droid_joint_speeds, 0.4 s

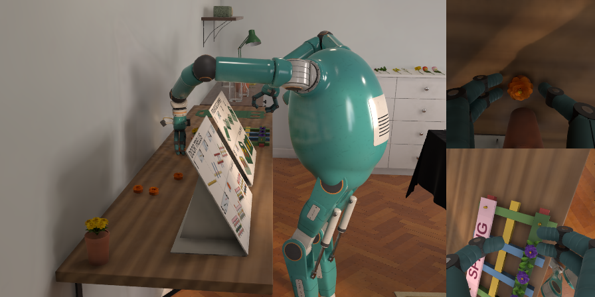R joints 106 77 -102 132 -117 60 41, 443 -211 113, 42 3 -91, -62 -72 -32, 39, tips 0 -29 130, 12 27 130, -12 27 131. L joints 93 67 -101 85 -77 64 -27, 508 321 17, -4 -2 -100, 49 -87 0, 49, tips 0 33 145, 12 -32 146, -12 -33 147. Torso joints 469. Base. Camera -796 1867 582, 56 -79 -27, -82 -58 1

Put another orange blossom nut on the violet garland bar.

[0.17, -0.29, 0.05, -0.45, 0.33, -0.04, -0.71, 0.69, 0.000, 0.000, 0.000, 0.000, 0.000, 0.000, 0.000, 0.000, 0.000, 0.01, 0.01, 0.00, 0.01, 0.00, 0.01, 0.00, 0.82, 0.000, -0.036, -0.009, 0.000, 0.029, -0.006, 0.000, 0.029, -0.006, 0.000, 0.000, 0.000, 0.000]
